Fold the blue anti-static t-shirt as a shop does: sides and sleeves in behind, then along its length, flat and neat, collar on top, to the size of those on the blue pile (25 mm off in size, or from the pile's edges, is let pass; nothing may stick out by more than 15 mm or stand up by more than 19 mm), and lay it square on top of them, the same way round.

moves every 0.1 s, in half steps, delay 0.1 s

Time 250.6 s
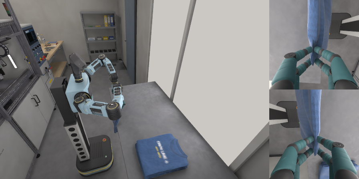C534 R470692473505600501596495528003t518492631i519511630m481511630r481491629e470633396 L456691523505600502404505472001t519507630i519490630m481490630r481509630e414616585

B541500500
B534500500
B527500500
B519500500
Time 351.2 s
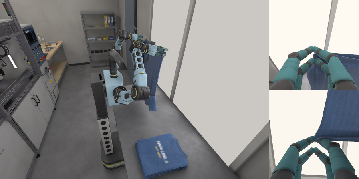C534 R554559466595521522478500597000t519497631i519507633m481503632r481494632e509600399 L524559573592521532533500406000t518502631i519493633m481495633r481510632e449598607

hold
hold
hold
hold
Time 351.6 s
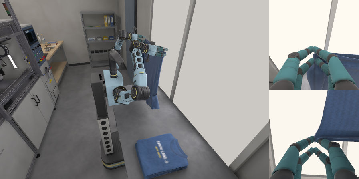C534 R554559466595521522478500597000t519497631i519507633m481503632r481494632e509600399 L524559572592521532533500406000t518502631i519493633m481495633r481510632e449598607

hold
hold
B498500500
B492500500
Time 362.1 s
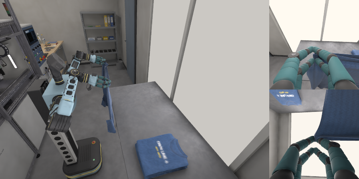C534 R455610439589540521478500597000t519497631i519507633m481503632r481494632e405619358 L424610545587540529532499405000t518502631i519493633m481495633r481510632e339617589

R524602507495500516500 L524602509497500516500
R526602507495500516500 L525602511495500516500
R528602507497500514500 L527602511495500516500
R530602507497498514500e508524498 L529602511497500514500e508524506
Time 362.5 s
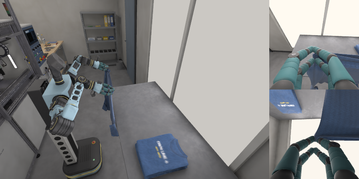C534 R459628440585548520478500598000t519497631i519507633m481503632r481494632e407624357 L429628547583548528532500405000t518502631i519493633m481495633r481510632e340623591

R532602506497498514500e508520502 L531602511497500514500e512518503
R534600506497500514500 L533600510497500514500
R536598506495500514500 L535598512497500514500
R538598508495500514500 L537598514497500514500
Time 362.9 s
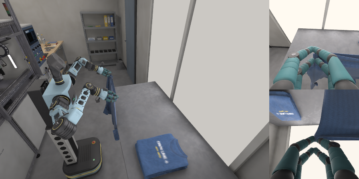C534 R465646442581555519477499597000t519497631i519507633m481503632r481494632e409628357 L434646548579556527532500405000t518502631i519493633m481495633r481510632e342626591

R543596510497500514500 L541596516497500512500
R545594512497500512500 L543594516497500512500
R547592510497500512500 L545592516497500512500
R549590512497500512500 L547590516497500512500e540508494
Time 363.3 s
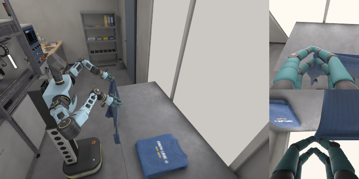C534 R472663444576562518478500597000t519497631i519507633m481503632r481494632e413631360 L442663550574562525533500405000t518502631i519493633m481495633r481510632e348630591

R551588512497500512500e534508532 L549586518497500512500
R551584512497500512500 L549584518497500512500
R551580512496500510500 L549580518498500510500
R551576512496500510500 L547576518498500510500
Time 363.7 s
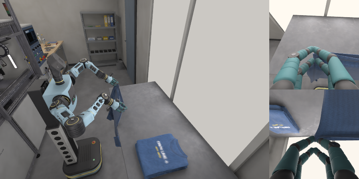C534 R481678446572568517478500598000t519497631i519507633m481503632r481494632e419633365 L450678553569568523533499405000t518502631i519493633m481495633r481510632e355631590

R549574512496498510500 L547574518498500510500
R549570512496498510500 L547570518498500510500
R547566512498500508500 L545566516498500508500
R547562510498500508500 L545562516498500508500
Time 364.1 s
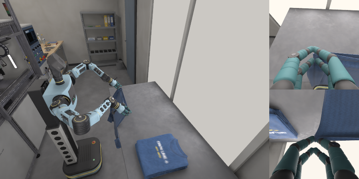C534 R490691449567573516477500597000t519497631i519507633m481503632r481494632e424636371 L459691555565573522533500405000t518502631i519493633m481495633r481510632e363634588

R545558510498500506500 L543558516498500506500
R545556510496500506500 L541554516498500506500
R543550510496500506500e524514543 L539550516498500506500
R538546508498500506500e522508543 L537546514498500506500
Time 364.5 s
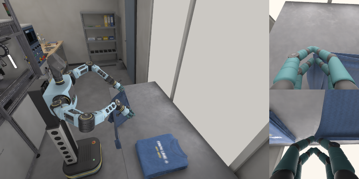C534 R498702451563576515478500597000t519497631i519507633m481503632r481494632e429639377 L467702558562576521533500405000t518502631i519493633m481495633r481510632e370638584

R536542506498500506500e520512539 L535542512498500506500e537514476
R532536506498500504500e516514535 L531536513e535508476
R522524503 L520524509e525508483
R510512500 L508512508502500502500
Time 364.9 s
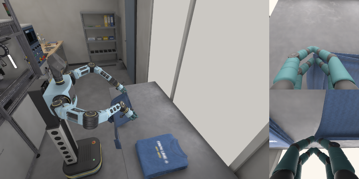C534 R504710453560578514478500597000t519497631i519507633m481503632r481494632e432641384 L474710559559578520533499405000t518502631i519493633m481495633r481510632e376640581

hold
hold
hold
hold
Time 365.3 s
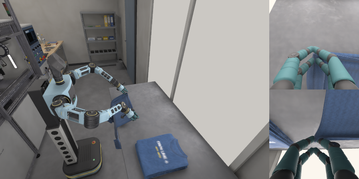C534 R506711454560579514478500597000t519497631i519507633m481503632r481494632e433642385 L475711560558579520532500405000t518502631i519493633m481495633r481510632e378641580

hold
hold
hold
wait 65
B502500500
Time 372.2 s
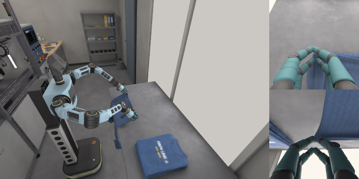C534 R506711454560579514478500597000t519497631i519507633m481503632r481494632e433642385 L475711560558579520532500405000t518502631i519493633m481495633r481511632e378641580

B508500500
B516500500
B525500500
B532500500
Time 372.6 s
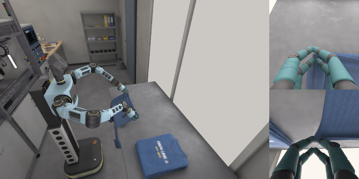C534 R510711455560578514478500597000t519497631i519507633m481503632r481494632e436642386 L479711561558579520532500405000t518502631i519493633m481495633r481511632e381641581

B539500500
B544500500
B548500499
B550500499
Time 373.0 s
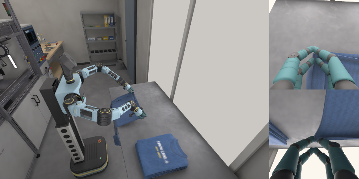C534 R527711460560579514478500597000t519497631i519507633m481503632r481494632e452642391 L497711566558579520532500405000t518502631i519493633m481495633r481511632e397641585

B551500500
B551500500
B549500500
B545500500
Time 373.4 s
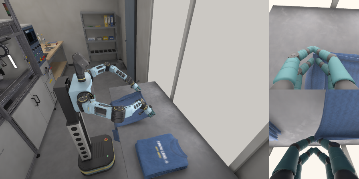C534 R549711466560579514478500597000t519497631i519507633m481503632r481494632e473642397 L518711572558579520532500405000t518502631i519493633m481495633r481511632e418641591

B540500500
B534500500
B527500500
B519500500
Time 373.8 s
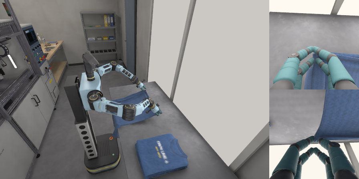C534 R565711470560579514478500598000t519497631i519507633m481503632r481494632e490642401 L534711577558579520532500405000t518502631i519493633m481495633r481511632e435640596

B511500500
hold
hold
hold
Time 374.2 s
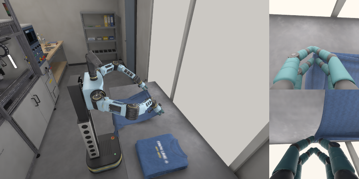C534 R569711471560579514478500598000t519497631i519507633m481503632r481494632e495642403 L538711578558579520532500405000t518502631i519493633m481495633r481511632e441640598

hold
hold
hold
hold
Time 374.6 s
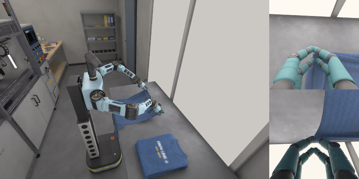C534 R568711471560579514478500597000t519497631i519507633m481503632r481494632e495642403 L538711578558579520532500405000t518502631i519493633m481495633r481511632e441641598

hold
R496498498500500500500 L496498498500500500500
hold
hold
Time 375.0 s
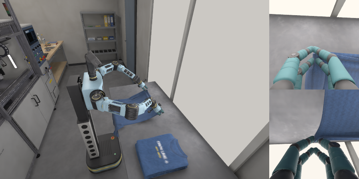C534 R568711471560579514478499597000t519497631i519507633m481503632r481494632e495642403 L538711577558579519532499405000t518502631i519493633m481495633r481511632e441641598

R500500498
hold
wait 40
B503500500
B511500500
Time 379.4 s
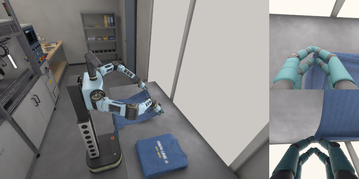C534 R568711471560579514478499597000t519497631i519507633m481503632r481494632e495642403 L538711577558579519532499405000t518502631i519493633m481495633r481511632e441641598

B522500501
B532500501
B539500501
L504502506 B545500501
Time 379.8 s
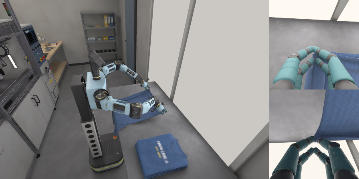C534 R578711475560578515477499597000t519497631i519507633m481503632r481494632e504642406 L548711580558579519532499405000t518502631i519493633m481495633r481511632e449641600

B548500501
B548500501
B546500501
B542500501
